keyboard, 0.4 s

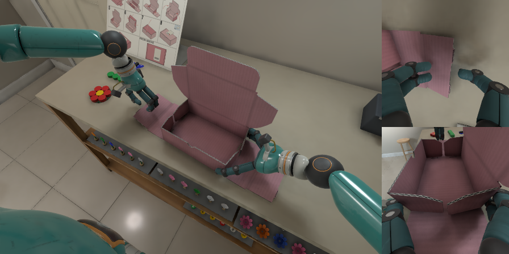R 103 528 290, -72 48 51, 58 0 82, 126, tips 0 -83 140, 12 84 139, -12 80 142. L -188 531 477, 17 98 -12, -80 20 56, 46, tips 0 31 130, 12 -32 131, -12 -32 131. Base. Camera 1320, -4 81 58, 100 4 0

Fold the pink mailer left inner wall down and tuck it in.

L> d2 f10 s2 z2
